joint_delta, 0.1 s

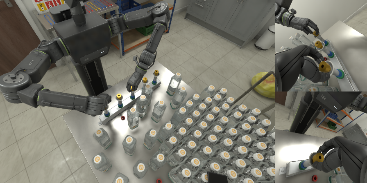R joints 109 40 -115 93 141 -80 -98, 447 -141 167, 0 -1 -100, -75 66 -1, 21, tips 14 22 104, 20 56 105, 6 56 105, -9 36 47, -18 35 43. L joints 121 40 -125 113 126 -34 -30, 449 57 167, 0 0 -100, -16 99 0, 35, tips 13 -15 104, 20 -63 105, 6 -63 105, -8 -34 54, -18 -33 49. Torso joints 686. Base. Camera 831 -242 823, -43 38 -82, 64 77 3

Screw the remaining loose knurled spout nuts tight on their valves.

R500500500499500500500485t500509498i499496499m500494498r500499500l500500500 L499501500500499500499498t500498500i500502500m500502500r500500501l501500501 B500500500
